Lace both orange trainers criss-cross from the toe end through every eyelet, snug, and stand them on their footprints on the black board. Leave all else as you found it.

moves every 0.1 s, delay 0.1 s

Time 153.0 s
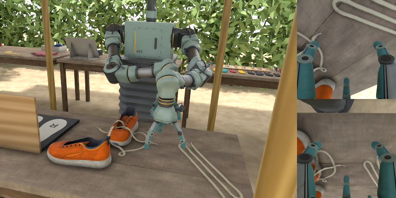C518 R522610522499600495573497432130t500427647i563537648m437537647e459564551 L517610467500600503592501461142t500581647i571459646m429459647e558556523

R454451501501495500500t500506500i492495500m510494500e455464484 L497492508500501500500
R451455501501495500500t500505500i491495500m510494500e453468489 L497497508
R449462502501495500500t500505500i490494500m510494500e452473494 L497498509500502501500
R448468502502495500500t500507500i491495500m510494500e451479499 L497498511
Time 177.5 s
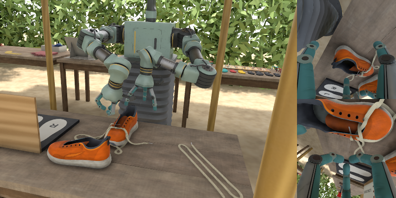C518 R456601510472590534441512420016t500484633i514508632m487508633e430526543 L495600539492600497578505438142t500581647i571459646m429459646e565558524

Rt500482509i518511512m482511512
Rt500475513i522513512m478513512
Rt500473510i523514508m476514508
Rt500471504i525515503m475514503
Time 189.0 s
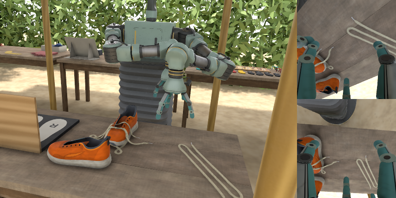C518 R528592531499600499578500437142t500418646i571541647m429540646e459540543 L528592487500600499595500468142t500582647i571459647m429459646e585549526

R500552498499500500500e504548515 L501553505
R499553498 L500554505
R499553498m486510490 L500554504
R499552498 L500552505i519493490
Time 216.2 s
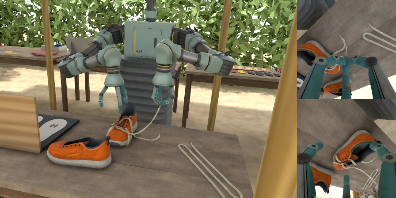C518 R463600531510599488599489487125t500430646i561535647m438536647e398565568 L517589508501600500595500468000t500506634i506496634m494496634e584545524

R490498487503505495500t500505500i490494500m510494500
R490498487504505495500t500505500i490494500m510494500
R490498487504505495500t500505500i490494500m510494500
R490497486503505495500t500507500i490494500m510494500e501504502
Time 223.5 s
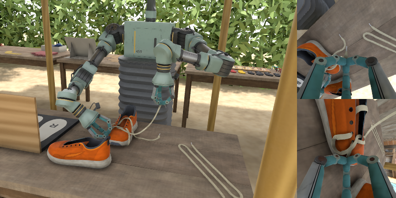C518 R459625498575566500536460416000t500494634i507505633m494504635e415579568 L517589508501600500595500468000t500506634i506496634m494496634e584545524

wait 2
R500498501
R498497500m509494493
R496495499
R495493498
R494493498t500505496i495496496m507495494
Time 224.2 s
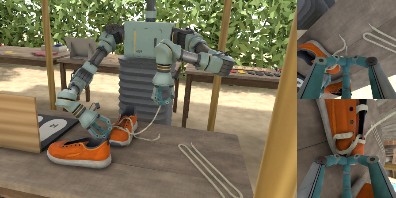C518 R458625497575566501536460416000t500494634i507505633m494504635e415578568 L517589508501600500595500468000t500506634i506496634m494496634e584545524

R494493499t500504497i496497497m506496495
hold
R497496501
hold
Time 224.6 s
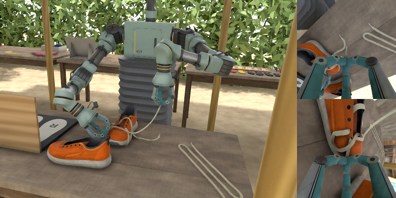C518 R456623496575566500536460416000t500494634i507505634m494504635e414577567 L517589508501600500595500468000t500506634i506496634m494496634e584545524

Ri495496496m507496494
Rt500505496m507495494
Ri494496495m508495493
R500497499498501503500t500506496i493495495m509494493
R499494494495502509500
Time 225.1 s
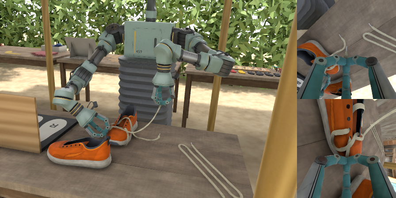C518 R456623496575566500536460416000t500494634i507505633m494504635e414577567 L517589508501600500595500468000t500506634i506496634m494496634e584545524

R499492490491504515500
R499491488489505518500
R503491487490506517500
R509491486493508515500
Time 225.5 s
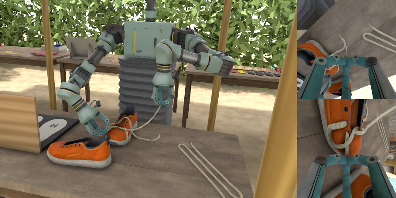C518 R455621492563577491539458418000t500494634i507505634m494504635e412577568 L517589508501600500595500468000t500506634i506496634m494496634e584545524

R515492486496510514500
R519492486497512513500
R521493487498512512500
R522494489499511509500
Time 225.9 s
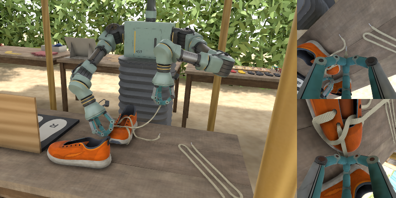C518 R459620487547586481537461416000t500494634i507505634m494504635e413577567 L517589508501600500595500468000t500506634i506496634m494496634e584545524

R522495492500510506500
R524495495500509503500
R524495496501508502500
R525496497501508501500
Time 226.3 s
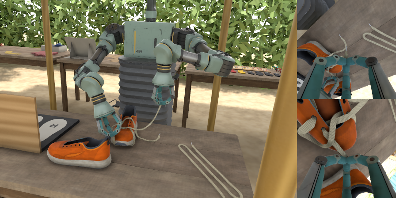C518 R467618483538589476529463412000t500494634i507505634m495504635e418576564 L517589508501600500595500468000t500506634i506496634m494496634e584545524

R524495498502508500500
R524495500502508498500
R523492501503507497500
R524492502503507496500
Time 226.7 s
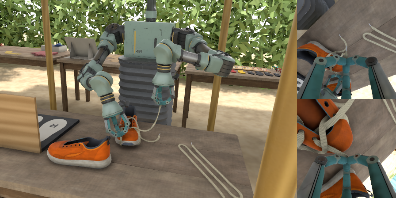C518 R475617482536590474520465408000t500494634i507505634m495504635e424575561 L517589508501600500595500468000t500506634i506496634m494496634e584545524

R523491502504507496500
R524491503504507495500
R519492503503505496500
R512495503502503497500
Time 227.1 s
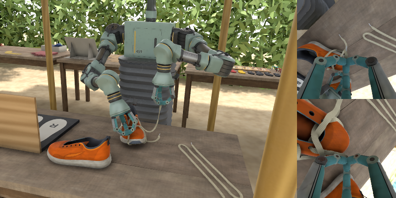C518 R483615482539589475511469406000t500494634i507505634m495504635e428575559 L517589508501600500595500468000t500506634i506496634m494496634e584545524

hold
hold
hold
hold
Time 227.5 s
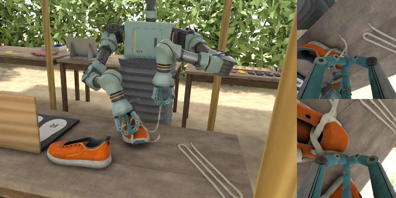C518 R485615482540588476509470405000t500494634i507505634m495504635e430575559 L517589508501600500595500468000t500506634i506496634m494496634e584545524

R499498501
R499498500 L499499502
R501501496500500501500 L496499509e496505500
R504504491 L493499517
R506507487500501502500 L490499523
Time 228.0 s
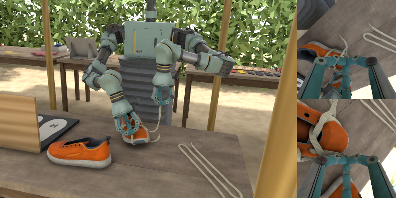C518 R486615481540589476509470405000t500494634i507505634m495504635e430574559 L517590509501600500595500468000t500506634i506496634m494496634e584545524

R507508486 L490500525
R508509486500501502500 L490500526
R508508486 L490500526
R509507486498498503500 L489499526
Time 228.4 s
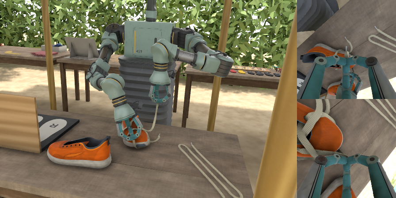C518 R488618476538589476509470405000t500494634i507505634m495504635e437571556 L514590517501600500595499468000t500506634i506496634m494496634e582545523

R509506487495497505500 L489499525
R511505487493495507500 L489499525
R511504487492495508500 L491500524
R512504487492494507500 L493500518e492503498
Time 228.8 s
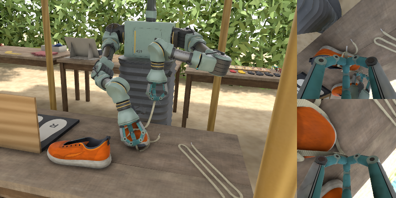C518 R491621471534590473515467407000t500494634i507505634m495504635e444568553 L511590525501600500595499468000t500506634i506496634m494496634e579544522

R511504488492495507500 Le495506500
R507502492494496505500
L499498501
hold
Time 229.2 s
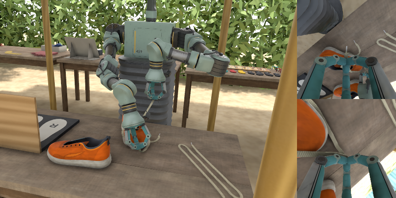C518 R495623466528590468523461411000t500494634i507505634m495504635e451565551 L510590528500600500595500468000t500506634i506496634m495496634e577544522

hold
hold
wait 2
R499499503 L498499502
hold
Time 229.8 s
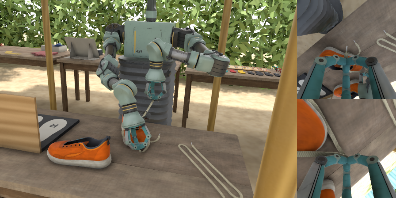C518 R495623466528590467523461411000t500494634i507505634m495504635e451564551 L509590528500600500595500468000t500506634i506496634m495496634e577544522

hold
L499498501
hold
hold
R506492508501502497500 L501497505
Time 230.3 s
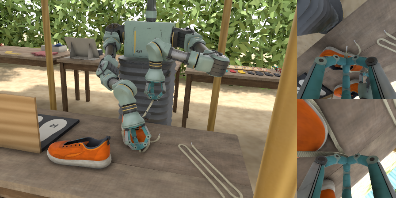C518 R494623466528590467523461411000t500494634i507505634m495504635e451565551 L509590528501600500595500468000t500506634i506496634m495496634e577544522

R511485513502503495500 L502496510
R516481518503504493500 L503495513
R517479518503504493500 L503496514
R517482520503505493500 L502496510
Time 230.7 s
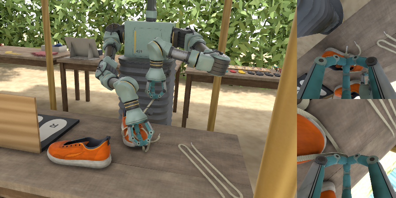C518 R499619470532589468518461410000t500494634i507505634m495504635e449567552 L510590531501600500595500468000t500506634i506496634m495496634e577543522

R518485521504505492500
R518489522505505492500
R518491523505504492500
R518493524506504492500
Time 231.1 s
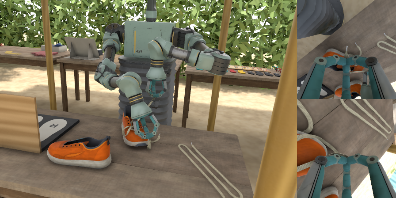C518 R505615476538588470509464407000t500494634i507505634m495504635e447570554 L511589532500600500595500468000t500506634i506496634m495496634e578542522

R518494525505504492500
R517498525505504493500
R516503525505504494500
R515509525504503496500
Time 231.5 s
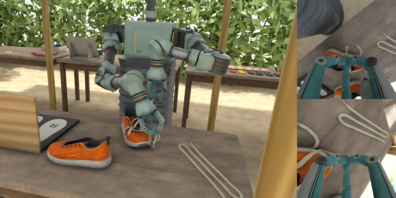C518 R512613484544586473502469405000t500494634i507505634m495504635e447575557 L511589532500600500595500468000t500506634i506496634m495496634e578542522

R514512524504503497500
R513515524503502497500
R512514522503502497500
R508510516
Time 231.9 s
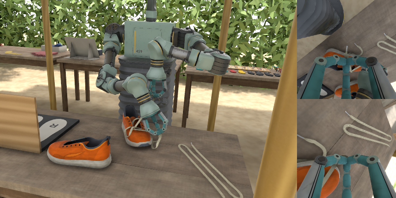C518 R517618492547585475497474404000t500494634i507505634m495504635e448580561 L511589532500600500595500468000t500506634i506496634m495496634e578542522

R504504509
hold
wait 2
L500499502
hold
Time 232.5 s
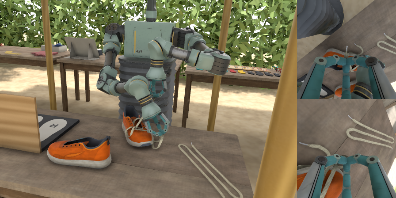C518 R519620494548585476496475403000t500494634i507505634m495504635e448583563 L511589532500600500595500468000t500506634i506496634m495496634e578542522

hold
R499498500
hold
hold
hold
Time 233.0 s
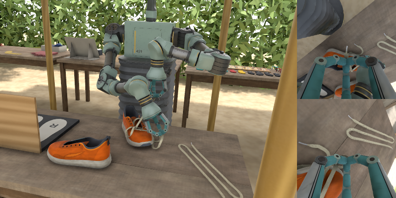C518 R519620494548585476496475403000t500494634i507505634m495504635e448583563 L511589533500600500595500468000t500506634i506496634m495496634e578542522

hold
R500499502t500502497i496497496m504497495
Rt500495498i502501498m497501497
Rt500491499i506503499m492504498
Rt500491500i507504500m492504499
Rt500495500
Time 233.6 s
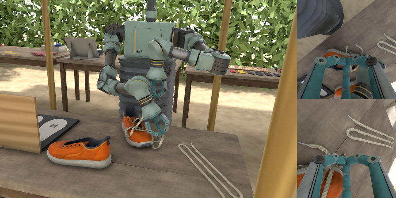C518 R519620494548585476496475403004t500489633i509505632m492505633e448583563 L511589533501600500595500468000t500506634i506496634m495496634e578542522

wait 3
R499498501
hold
R499497501
R498495501
R495488501
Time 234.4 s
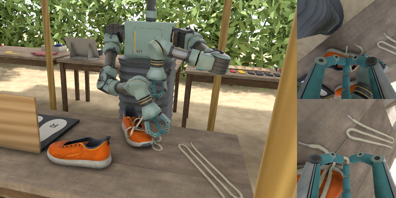C518 R519620494548585476496475403016t500484633i514508633m486508633e448583563 L511589533500600500595500468000t500506634i506496634m495496634e578542522

R492479501
R490473501
R487471501500498501500t500496500i503502500m497502500
R480471500497487504500t500488501i510506500m490506500
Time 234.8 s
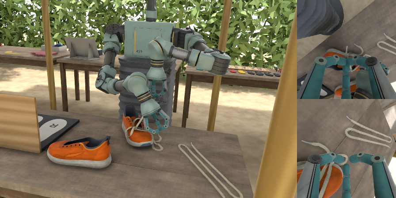C518 R517615494548585476497475403016t500484633i514508633m486508633e446582562 L511589533500600500595500468000t500506634i506496634m495496634e578542522

R472470497493473508500t500483503i517510505m483510505
R466470495489462511500t500483507i515509507m484509507
R464471494488458512500t500489505e484469481
R464471495488457513500t500495503e487469483
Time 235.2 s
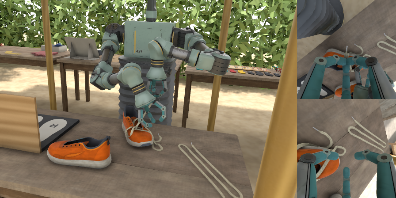C518 R509606493546587482522469407050t500467636i528517637m471516637e440574557 L511589533500600500595500468000t500506634i506496634m495496634e578542522

R464473498488458513500i503502502m497502502
R465481509488459513500t500490507i510505507m491505507
R466493523489460512500t500481507i516509506m484509506
R467502533490461512500t500478505i521512504m480512504
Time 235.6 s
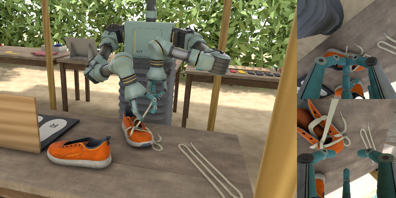C518 R497597493539592491567465435066t500460641i535521642m464521642e434565552 L511589533500600500595500468000t500506634i506496634m495496634e578542522

R467504537490462511500t500477501i522513501m478513501
R467505538490462511500t500474500i523513500m477513500e471508513
R467505538490462511500t500482501i516509500m484509500e471509514
R467505538490462512500e471508515
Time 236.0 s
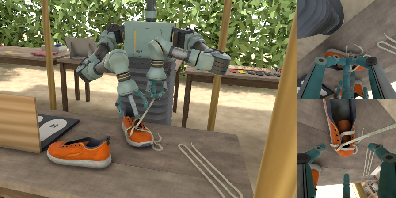C518 R486599504529595495592470476128t500429647i562536647m437536647e423566556 L511589533501600500595500468000t500506634i506496634m495496634e578542522

R467505538489462512500t500495499e470507516
R467505538489462512500t500497499e470506518
R469505536490464511500t500499499e472507519
R478503526494474508500
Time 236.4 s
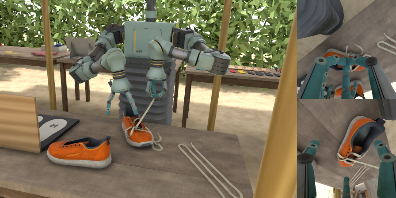C518 R474601517518598493596484522142t500418647i571541647m429541647e413569562 L511589533500600500595500468000t500506634i506496634m495496634e578542522

hold
hold
hold
R501499501500500500500
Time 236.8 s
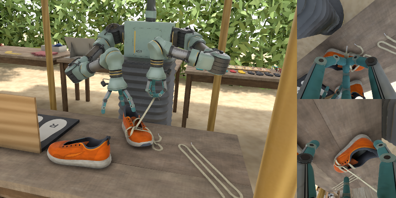C518 R469602524513599491589492544142t500418646i571541647m429541647e408570565 L511589533501600500595500468000t500506634i506496634m495496634e578542522

hold
hold
hold
hold
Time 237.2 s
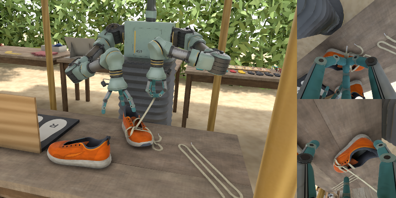C518 R469602524513599491589492544142t500418646i571541647m429541647e408570565 L511589533501600500595500468000t500506634i506496634m495496634e578542522

hold
hold
hold
R500498501
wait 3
R502511492500489500500 L504499493500498500500
R503524485500480500500 L508499486500497500500
R503538486500480500500e528538514 L512500479500495500500
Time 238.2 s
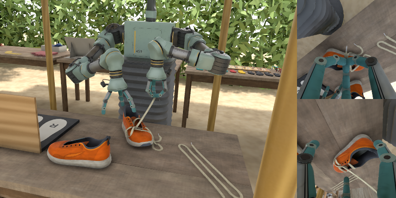C518 R469604522514599492587492549142t500418646i571541647m429541647e408570565 L511589532501600500595500469000t500506634i506496634m495496634e578542522

R501543493e525540520 L514500478500495500500
R500537500 L514500478499495500500
R500526502 L514500479499496500500
R499516502 L513500478499495500500
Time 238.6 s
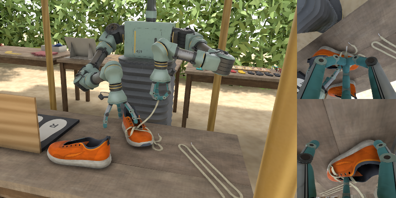C518 R470617519515599495579492561142t500418646i571541647m429541647e416582571 L516590524500600500597500475000t500506634i506496634m495496634e583543523

R500512501 L513500478500495500500
R500509501 L513500478500495500500
R500507501 L513500478499495500500e508507505
R500505501 L513500478499495500500
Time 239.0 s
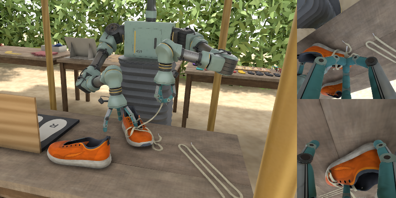C518 R470622519515599494579492561142t500418646i571541647m430541647e418586573 L520590516500600500598500480000t500506634i506496634m495496634e588543525

R500504501 L512500479499495500500
R499502501500501500500 L507499483
R498501502500503500500m499499500 L501499489
R496500504500505501500 L496499492
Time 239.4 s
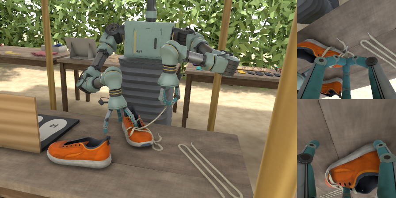C518 R470623519515599494579492561142t500418646i571541647m430542647e419587574 L523590509500600500599500485000t500506634i506496634m495496634e590545526

R494500505500508501500m499499500 L492498492
R492500507500510501500 L489498489
R491500507501512501500m501497501e495503506 L487498487
R490500509501513501500 L484499486
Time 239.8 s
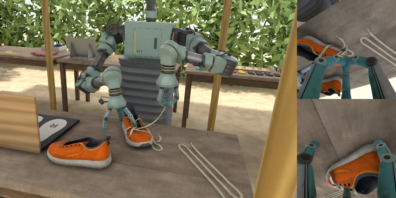C518 R469623521515599492584492554142t500418646i571541647m426544645e417588576 L521590505500600500599500485000t500506634i506496634m495496634e587545525

R489500510501515501500m504495502 L482499485
R489500512500515500500m505495503 L480498485
R489500513500516500500m506495503 L478498486
R489500513500516500500m506495503 L477498487
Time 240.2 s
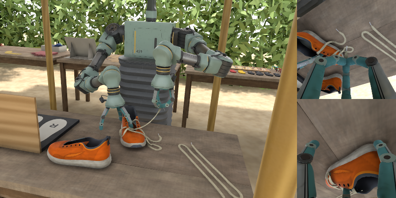C518 R466623524513599490592492539142t500418646i571541647m426542645e414589578 L515590500500600500599500485000t500506634i506496634m495496634e581545523

R490500514500516501500m507495503 L476499487
R491500514501516501500m507495503 L476499488
R492500514501516500500m507496504 L476499489e471505495
R493499513501515500500 L477498491500500501500
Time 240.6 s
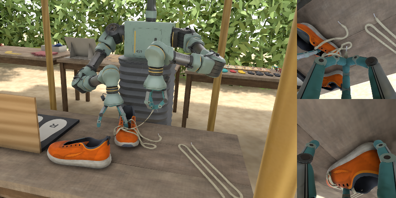C518 R463623528511599488597492522142t500418646i571541647m427541645e410589581 L507591495500600500599500485000t500506634i506496634m495496634e572545521

R493500512500514500500m507496504 L479498493
R494500511500512501500m508495504e495501506 L481498494
R495500511501510501500e496502505 L483498496
R496500510501508500500m508495503 L486498497
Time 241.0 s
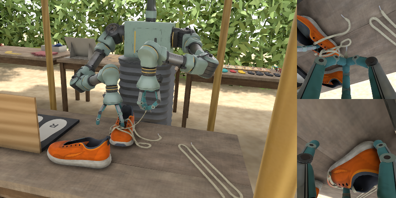C518 R461623531509599486599492507142t500418646i571541647m427541646e407589583 L500590492500600500599500485000t500506634i506496634m495496634e564545520

R496500508501507500500m508495503 L489499498
R498500506m508495503 L493499499
Rm508496503
hold
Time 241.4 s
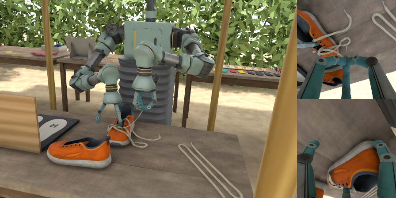C518 R460623533508599486600492500142t500418646i571541647m429540647e406589585 L496591491500600500599500485000t500506634i506496634m495496634e560545519

hold
Ri500501500
hold
hold
Rm507497503 L501498502
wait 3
